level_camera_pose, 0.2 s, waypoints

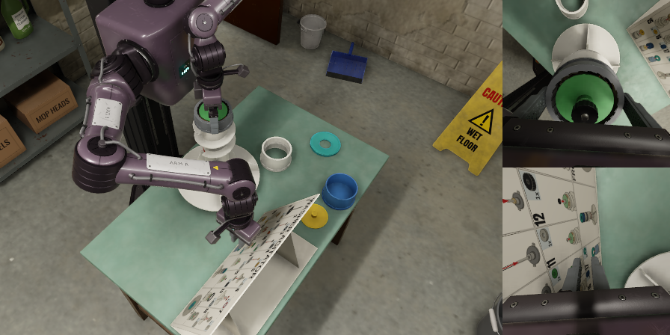R -11 1043 497, 0 100 0, -78 0 62, 15. L -88 875 805, 0 100 0, 13 0 -99, 110. Base. Camera 1915, 2 82 58, 100 -2 0
R497761374500600500422500562015 L478719451500600500513500401110 B500500500

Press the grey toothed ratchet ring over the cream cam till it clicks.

R499760376500600501424500565032 L478716451
